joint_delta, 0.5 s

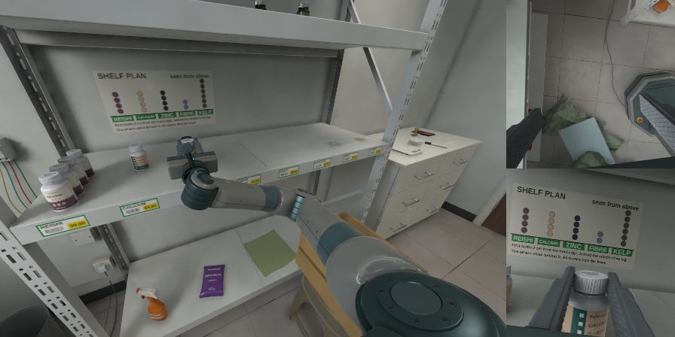R joints 62 39 -55 127 -18 -93 -116, 724 -274 891, 94 -30 13, -30 -95 -1, 42. L joints -19 146 19 48 138 -115 -11, 504 551 1104, 0 0 -100, 0 -100 0, 128. Torso joints 603. Base. Head -40 28. Camera 125 -58 1107, 68 -57 -46, -64 -77 0

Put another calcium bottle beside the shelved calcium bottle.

R566262425219339448506490 L501499500501500500500500 B500500500
